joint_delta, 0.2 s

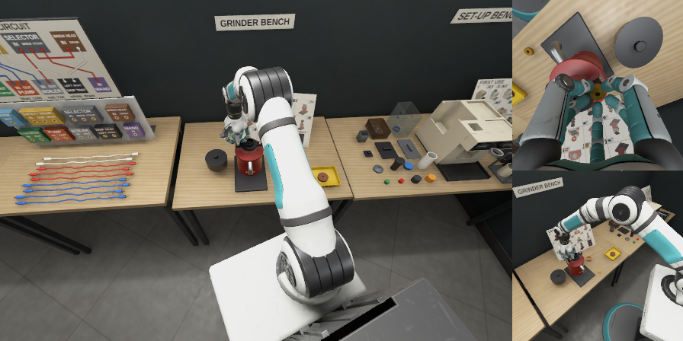R joints 5 54 75 0 50 11, 706 -60 232, 0 0 -100, 96 -28 0, 27, tips 0 -23 146, 21 -7 145, 12 17 145, -13 17 145, -20 -7 145. Torso joints 831. Base. Camera 10 157 1007, 52 -24 -82, -41 -91 0

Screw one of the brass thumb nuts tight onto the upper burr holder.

R500500500500501245487t500507497i491503496m495492496r506493496l509503496 B500500500
